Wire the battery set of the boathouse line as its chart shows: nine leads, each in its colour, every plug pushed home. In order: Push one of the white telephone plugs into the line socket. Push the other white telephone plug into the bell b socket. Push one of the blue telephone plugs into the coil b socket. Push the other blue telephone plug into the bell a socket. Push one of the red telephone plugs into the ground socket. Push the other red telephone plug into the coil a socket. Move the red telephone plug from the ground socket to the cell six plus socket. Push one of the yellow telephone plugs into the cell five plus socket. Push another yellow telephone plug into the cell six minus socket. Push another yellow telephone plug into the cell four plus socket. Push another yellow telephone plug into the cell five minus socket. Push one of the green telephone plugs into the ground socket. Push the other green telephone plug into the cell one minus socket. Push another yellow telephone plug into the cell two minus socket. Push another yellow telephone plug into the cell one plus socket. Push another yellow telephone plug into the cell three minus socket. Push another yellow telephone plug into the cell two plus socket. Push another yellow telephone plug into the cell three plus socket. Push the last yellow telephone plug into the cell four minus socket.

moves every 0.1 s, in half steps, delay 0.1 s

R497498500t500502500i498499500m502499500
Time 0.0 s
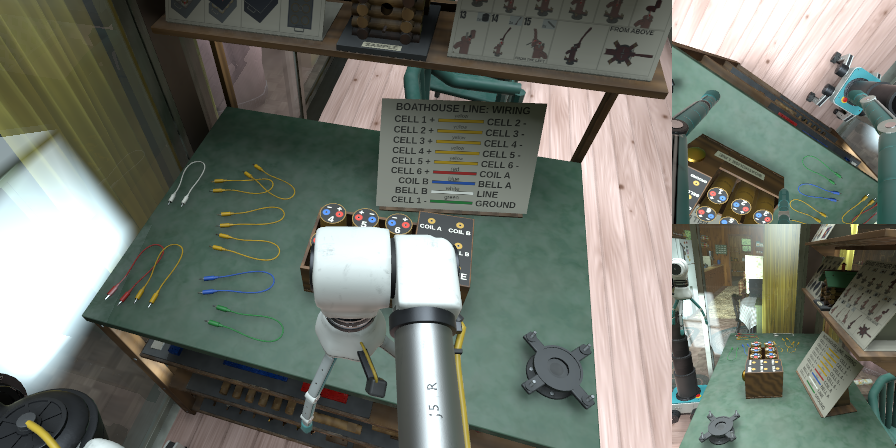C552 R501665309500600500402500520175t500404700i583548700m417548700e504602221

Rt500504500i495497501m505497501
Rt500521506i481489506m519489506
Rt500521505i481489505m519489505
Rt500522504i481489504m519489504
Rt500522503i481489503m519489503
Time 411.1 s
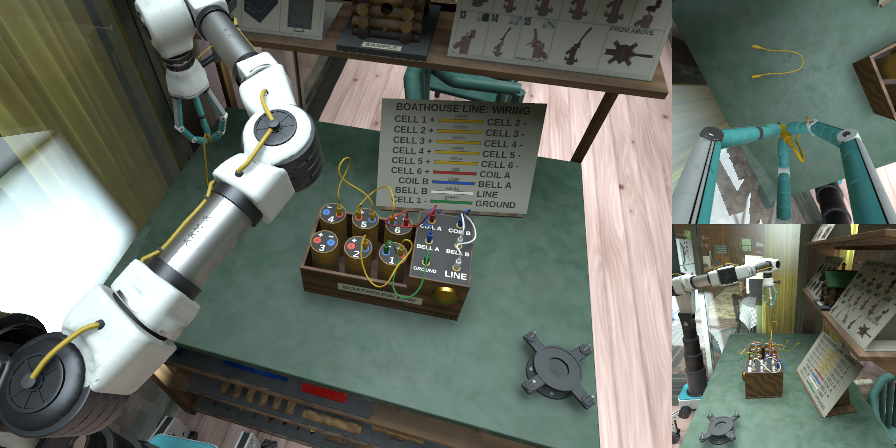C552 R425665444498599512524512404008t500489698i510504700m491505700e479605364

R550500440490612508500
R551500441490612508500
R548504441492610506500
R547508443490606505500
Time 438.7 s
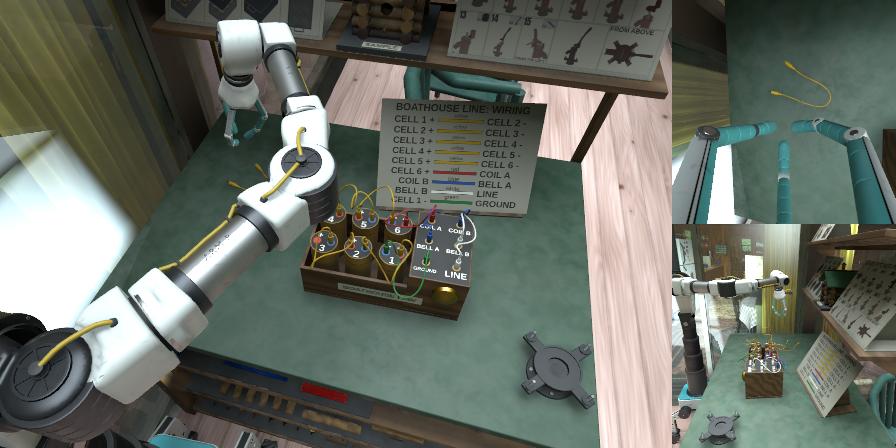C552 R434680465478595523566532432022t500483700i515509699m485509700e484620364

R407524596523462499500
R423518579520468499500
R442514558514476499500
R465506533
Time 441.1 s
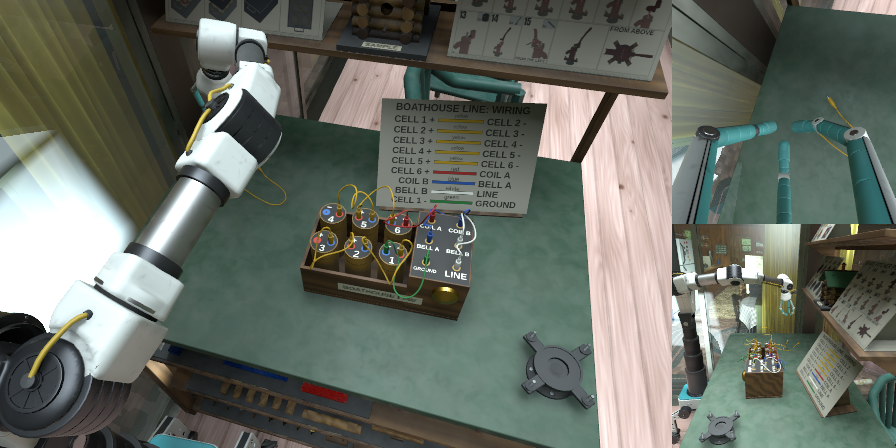C552 R416685485471591530581540457022t500483700i515509699m485509700e461606377

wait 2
R497500497
R498506496e500520506
R500518497e504540504
R499534499e507562504
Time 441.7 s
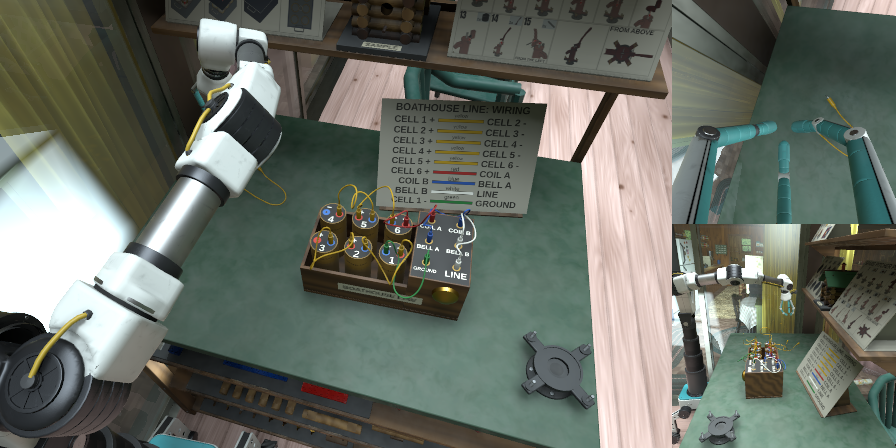C552 R416685485471591530581540457022t500483700i515509699m485509700e461606377

R499548499e507576504
R497562497e507586507
R497570497e507590507
R497568497e507588507
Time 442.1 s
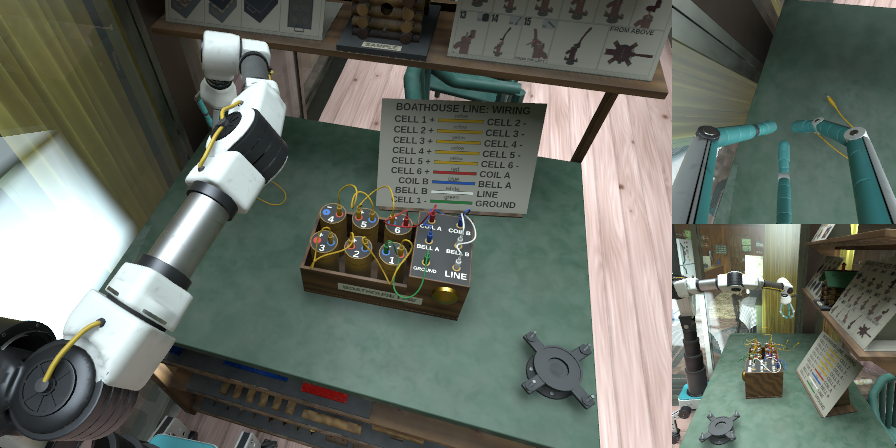C552 R416693485471591530581540456022t500483700i515509699m485509700e463616377

R497562497e507582507
R497554497e506572505
R497554497
R497536497499500499500e503550506
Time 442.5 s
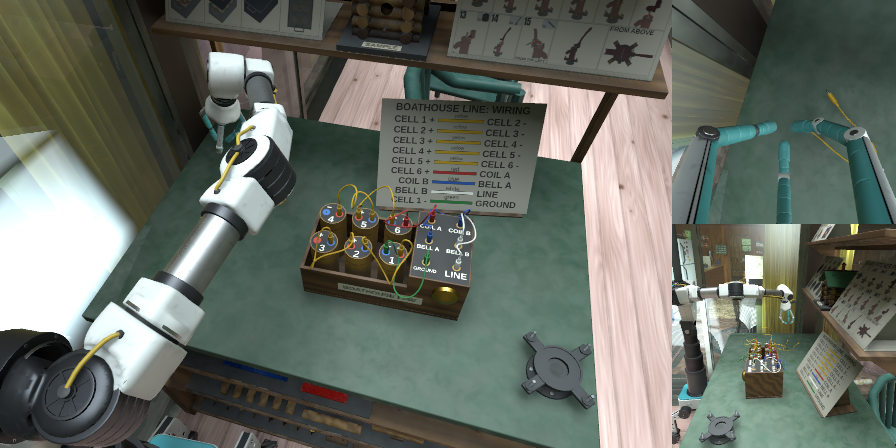C552 R416704485471591530581540456022t500483700i515509699m485509700e464630378

R497538497e503554506
R497546497e506568508
R497558497e510574507
R497558500e513576506
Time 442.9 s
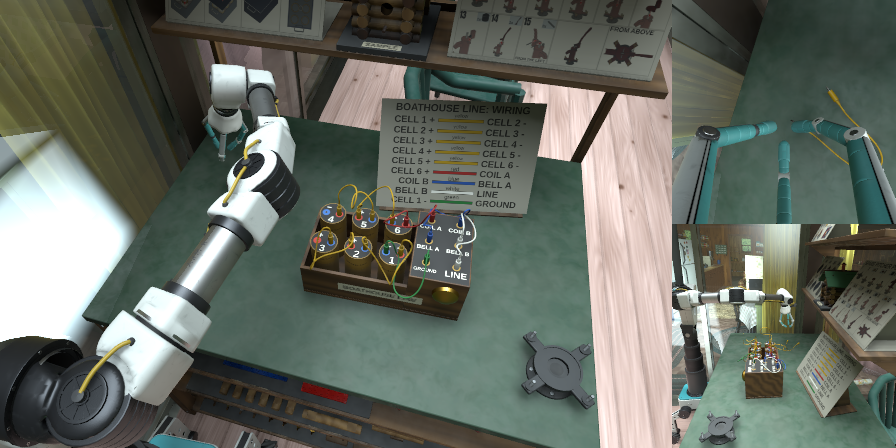C552 R416711485472591529581539456022t500483700i515509699m485509700e465638378

R497556497e513574506
R497550497e513568506
R497552497e515568508
R497552497e515572508
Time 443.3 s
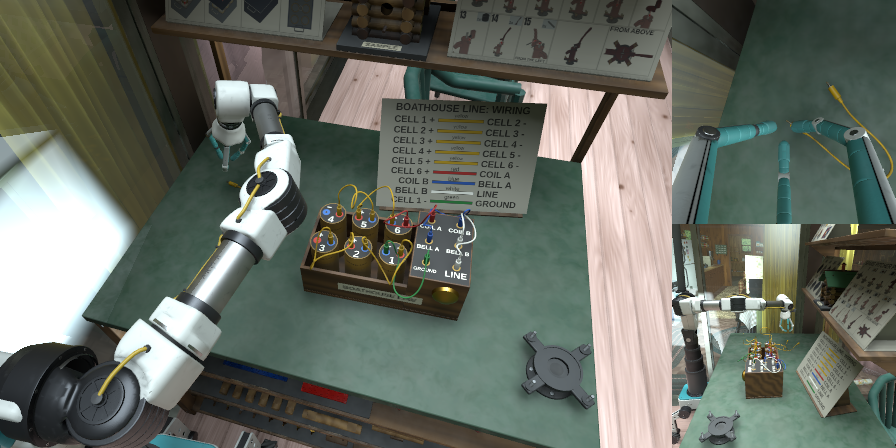C552 R416721485472591529581539456022t500483700i515509699m485509700e468649379

R497546497e517572508
R499534499e517566508
Re512552505
hold
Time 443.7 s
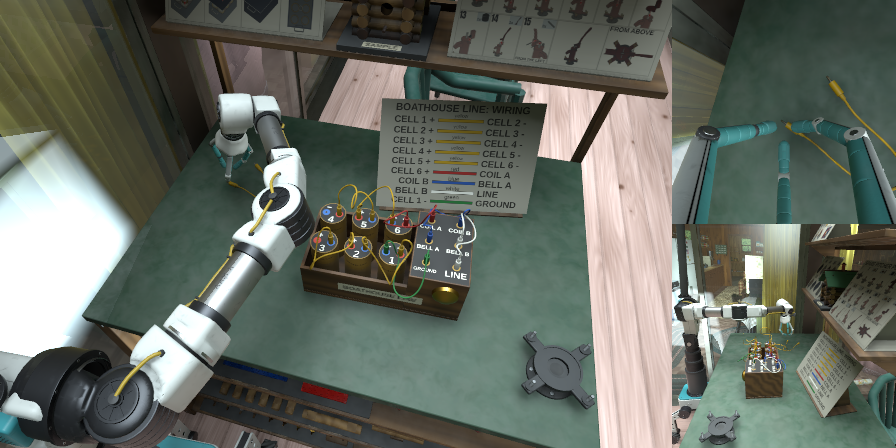C552 R416729485472591529581539456022t500483700i515509699m485509700e471660380

hold
hold
R497502497500500500500
hold
